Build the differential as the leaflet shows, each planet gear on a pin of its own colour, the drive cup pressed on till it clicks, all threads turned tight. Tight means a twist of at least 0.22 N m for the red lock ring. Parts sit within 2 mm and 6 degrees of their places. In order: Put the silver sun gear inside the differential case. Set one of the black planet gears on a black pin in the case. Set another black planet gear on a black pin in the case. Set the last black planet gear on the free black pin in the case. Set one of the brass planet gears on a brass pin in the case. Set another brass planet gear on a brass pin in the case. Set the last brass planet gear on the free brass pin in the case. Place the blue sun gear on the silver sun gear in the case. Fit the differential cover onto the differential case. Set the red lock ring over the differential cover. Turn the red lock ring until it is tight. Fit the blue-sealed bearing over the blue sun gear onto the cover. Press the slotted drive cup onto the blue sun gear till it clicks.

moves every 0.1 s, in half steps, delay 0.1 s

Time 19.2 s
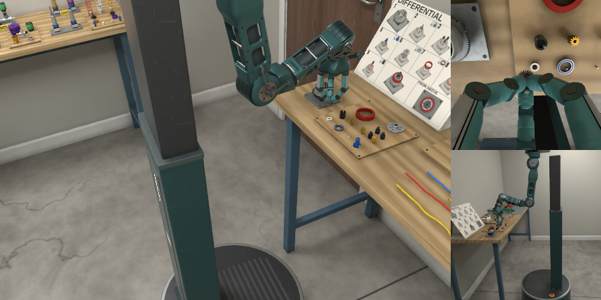C539 R569692546500600500487500401002t500492652i508505653m492505653e512650495

R499462592
R497474590500498500500
R497492586
R500512566502498500500
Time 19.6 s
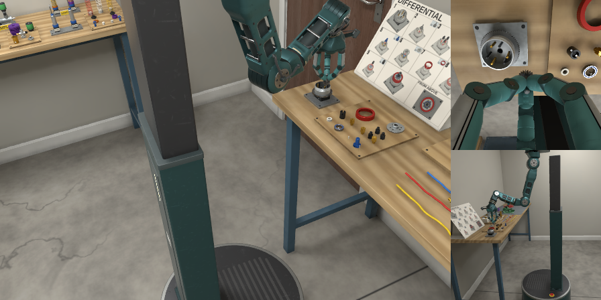C539 R569684565500600499488499401002t500492652i508505653m492505653e520647506

R500528538502498500500
R500530516502498500500
hold
hold
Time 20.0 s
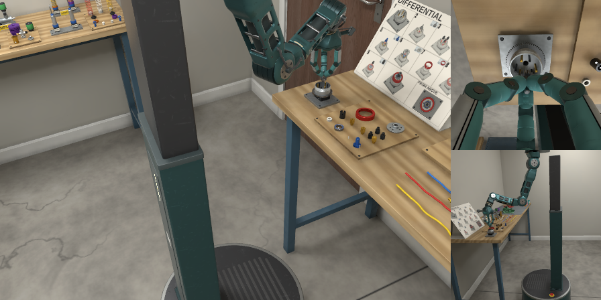C539 R569689574500600500490500401002t500492652i508505653m492505653e522645511

hold
hold
R500502500
R500506500
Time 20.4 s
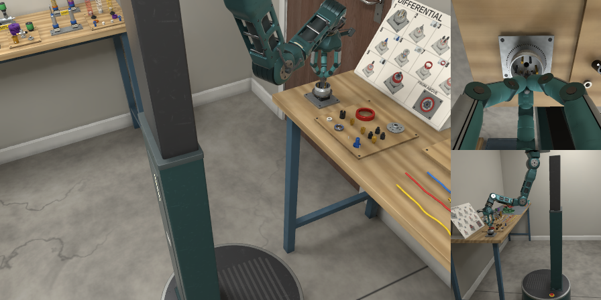C539 R569689574500600500490500401002t500492652i508505653m492505653e522645510

R500510498
R500512498
R500512498
R500510500
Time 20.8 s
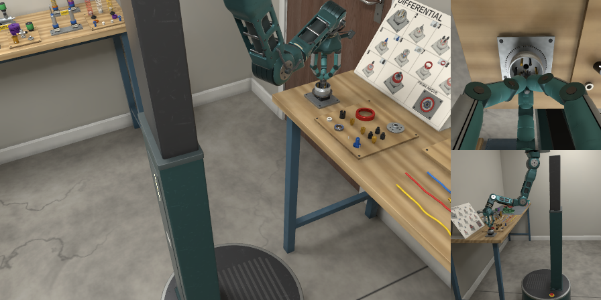C539 R569691574500600500490500401002t500492652i508505653m492505653e522645510

R500510500
R500510500
R498512500
R500510500
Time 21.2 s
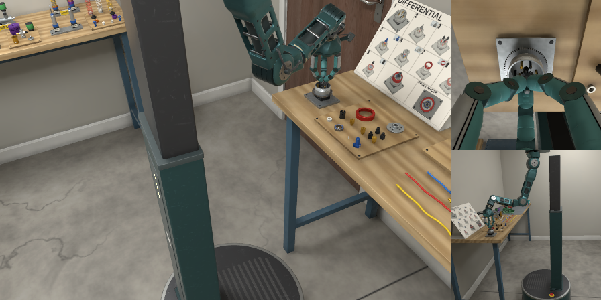C539 R569693574500600500490500401002t500492652i508505653m492505653e522645510

R500510500
R500510500
R500512500
R500510500
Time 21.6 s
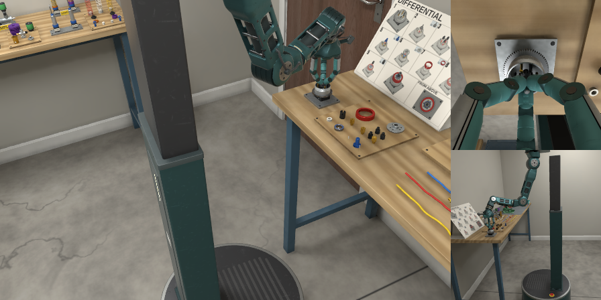C539 R569696574500600500490500401002t500492652i508505653m492505653e521646510

R500510500
R500510500
R500508500
R500504500
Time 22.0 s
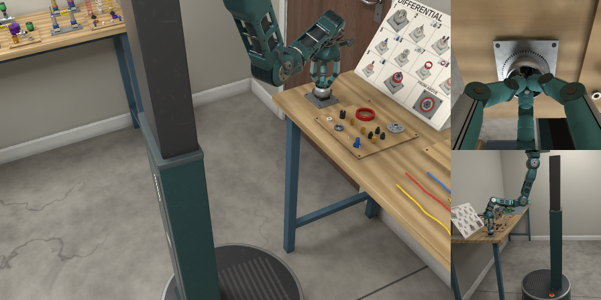C539 R569698574500600500490500401001t500492652i508505653m492505653e521646509

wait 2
R500498500t500502499i496498498m504498498
Rt500499500i499500500m501500500
R500498500i501500500m499500500
Rt500498500i502501500m499501500
Rt500498500m498501500
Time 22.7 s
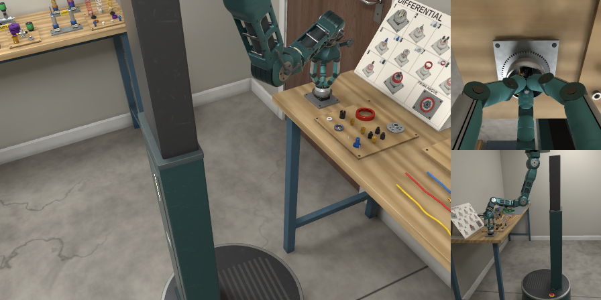C539 R569698574500600500490500401004t500490652i509505653m491505653e521646509

R500498500t500497500i503502500m497501500
R500494500t500492500i507504500m493504500
R500488500t500491500i507504500m493504500
R500476500
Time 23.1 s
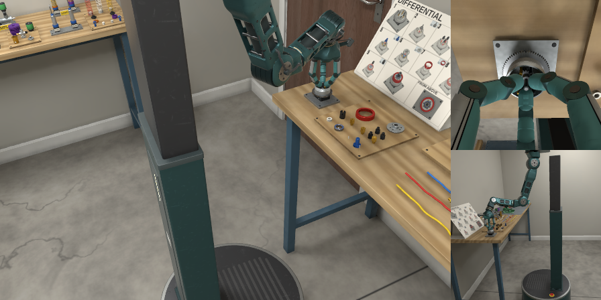C539 R569697574500600500490500401011t500487652i512507653m488507653e521646509

R502468496500498498500
R512472478498488492500
R524484452498478486500
R536494430498472484500
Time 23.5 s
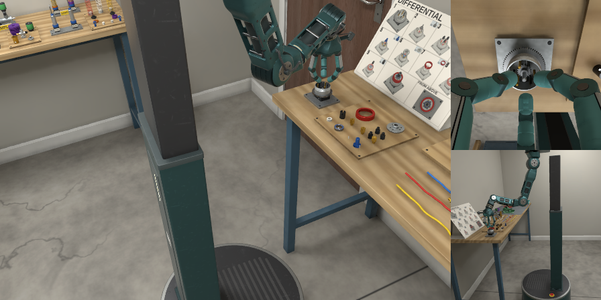C539 R570692573502600500493500400023t500480652i517510653m483510653e521646509

R545500416498470484500
R547504410498470482500
R547508410498470482500
R547508410498472482500
